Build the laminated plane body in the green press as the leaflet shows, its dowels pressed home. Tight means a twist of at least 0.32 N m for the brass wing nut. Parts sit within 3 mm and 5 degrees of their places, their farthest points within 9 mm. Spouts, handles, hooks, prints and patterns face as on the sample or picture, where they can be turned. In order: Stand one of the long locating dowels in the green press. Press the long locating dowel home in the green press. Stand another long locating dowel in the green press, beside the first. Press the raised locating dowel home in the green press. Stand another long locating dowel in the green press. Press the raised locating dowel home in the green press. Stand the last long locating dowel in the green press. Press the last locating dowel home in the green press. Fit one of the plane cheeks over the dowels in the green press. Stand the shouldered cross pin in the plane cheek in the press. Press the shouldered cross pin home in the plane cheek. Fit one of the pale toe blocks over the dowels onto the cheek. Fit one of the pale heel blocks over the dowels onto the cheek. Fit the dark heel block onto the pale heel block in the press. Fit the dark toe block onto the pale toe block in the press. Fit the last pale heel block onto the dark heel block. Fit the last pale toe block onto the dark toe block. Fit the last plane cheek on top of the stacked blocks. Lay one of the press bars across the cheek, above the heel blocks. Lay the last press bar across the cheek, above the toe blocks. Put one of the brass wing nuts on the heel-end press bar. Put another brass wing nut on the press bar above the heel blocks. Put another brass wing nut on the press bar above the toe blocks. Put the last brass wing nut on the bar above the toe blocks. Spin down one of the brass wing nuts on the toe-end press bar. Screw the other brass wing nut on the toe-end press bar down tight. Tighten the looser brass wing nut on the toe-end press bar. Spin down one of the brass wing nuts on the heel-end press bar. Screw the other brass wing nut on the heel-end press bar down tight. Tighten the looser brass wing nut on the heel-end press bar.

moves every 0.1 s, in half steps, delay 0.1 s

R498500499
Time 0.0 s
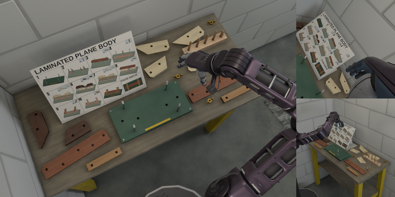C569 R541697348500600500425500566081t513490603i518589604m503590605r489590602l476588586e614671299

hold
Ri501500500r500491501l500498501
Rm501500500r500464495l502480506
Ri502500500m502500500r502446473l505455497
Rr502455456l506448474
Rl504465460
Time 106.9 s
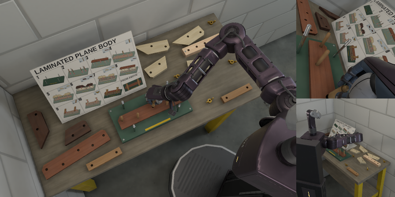C569 R513771350499600499405500532007t513527605i520547606m505547605r492536547l482535543e582708389

hold
R500502498t500509497i499495498m500497499
hold
hold
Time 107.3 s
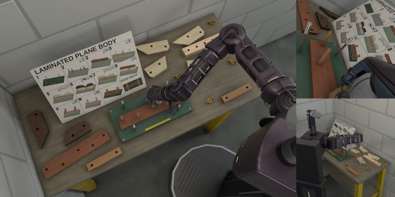C569 R513772350499600497405500533007t513527605i520547606m505547605r492536547l482535543e583710389

hold
hold
R500502498500498502500t500507498i499496499m500497499
Rt500502500i500499500m500499500
Rt500499500i500501500m500501500
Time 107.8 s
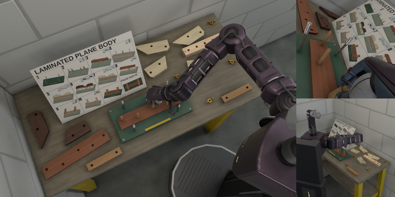C569 R512772350499600497405500532007t513527604i520547606m505547605r492536547l482535543e583710389

Rt500497500i500503500m500503500
Rt500495500i500505500m500505500
Rt500496500
Rt500499500i500505500m500504500r500500501l500500501
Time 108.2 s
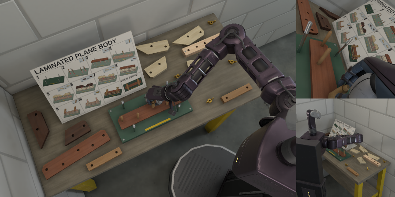C569 R512773350498600497405499532013t512525604i520550606m505550605r492536547l482535543e583710389

Rt500501500r500499504l500499503
Rr500498505
Rm500501500r500499504l501498504
Rr499500503l500500503
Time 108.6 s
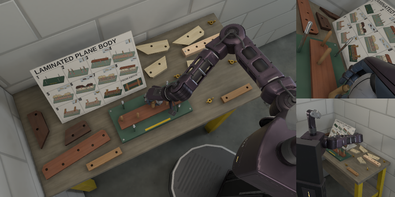C569 R512773350498600497405499532018t512524604i520555606m505554606r492535551l481534545e583710389

Rr500500502
Rl500500501
Rr500500501l500500501
Rr500500501
R501498498l500500501
R503498495r500499501
Rl501500501
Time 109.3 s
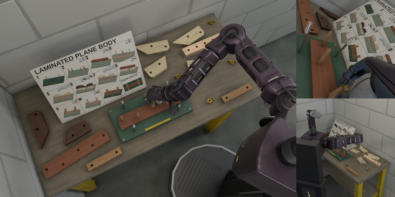C569 R512773350498600497405499532018t512524604i520555606m505554606r492535554l481534549e583710389

hold
hold
R501480498l500499500
R501462498
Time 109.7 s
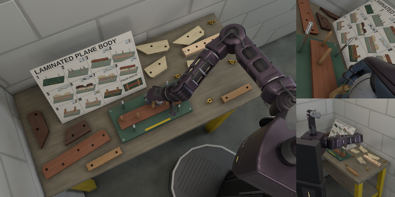C569 R513772350498600497405499532018t512524604i520555606m505554606r492534555l482534550e583710389

R500456498
R501464498
R512480499503500505500
R521494501509500512500
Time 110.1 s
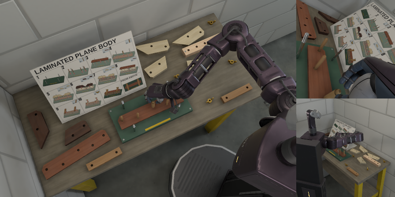C569 R513765350498600497405499532018t512524604i520555606m505554606r492534555l482533550e584706390

R525504500512500516500
R522504499509502514500
R514510497
R505516497503500503500
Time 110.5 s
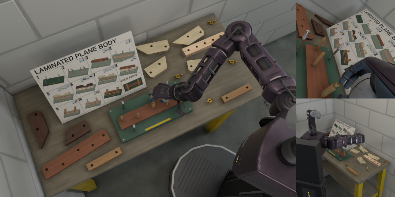C569 R517765350488599504406487532018t512524604i520555606m505554606r492534555l482533550e588709391

R499522496e498506499
R500524498
R502528500i500499500
R504532501
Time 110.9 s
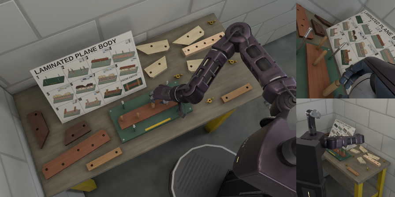C569 R517768350486599505406485531018t512524604i520555606m505554606r492534555l482533550e588710391

R502530501i500499500
hold
hold
R500506500
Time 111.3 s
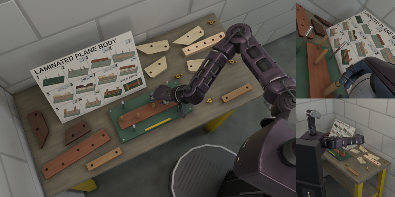C569 R517769350485599505406484531018t512524604i520554605m505554606r492534555l482533550e589711391

R501488498
R498474499
R499466496
R501476496
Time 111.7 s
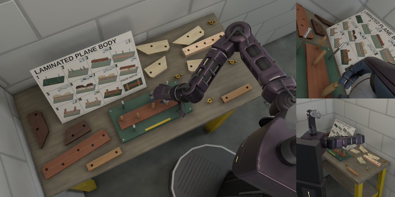C569 R517766350487599504406486532018t512524604i520554605m505554606r492534555l482533550e588710391

hold
hold
hold
hold
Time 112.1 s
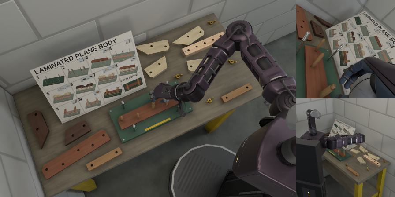C569 R518764350487599505406487532018t512524604i520554605m505554606r492534555l482533550e588708392

hold
Rt500497501i500505501m500502500r500500501
Rt500486502i500517502m500511502r500498510l501499503
Rt500474501i499526501m499521502r499506532l501501522
Rt500470498i498527498m499525501r497539546l498520539
Rt500477496i498520496m498524498r498555537l493549535
